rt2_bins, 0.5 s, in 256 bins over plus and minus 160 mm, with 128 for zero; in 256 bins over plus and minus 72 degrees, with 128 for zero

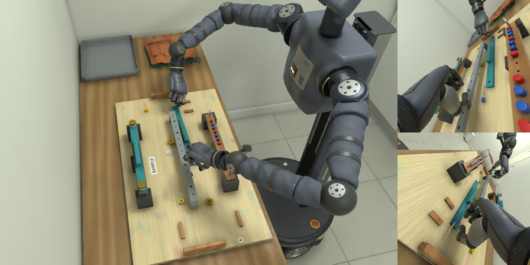R 538 -222 54, 34 6 -94, -16 99 0, 9, tips 17 30 107, 18 65 108, 6 43 74, -10 40 66, -22 39 59. L 543 143 102, 38 -22 -90, -44 81 -38, 9, tips 17 -30 107, 18 -64 108, 6 -43 74, -10 -40 66, -21 -40 59. Base. Camera 721 911 1143, -16 -65 -75, -97 23 1

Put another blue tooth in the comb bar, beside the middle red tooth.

0 127 130 112 128 128 128 230 128 128 128 128 128 128 128 128 128 128 128 128 128 128 128 128 128 128 128 128 128 232 128 128 128 128 128 128 128 128 128 128 128 128 128 128 128 128 128 128
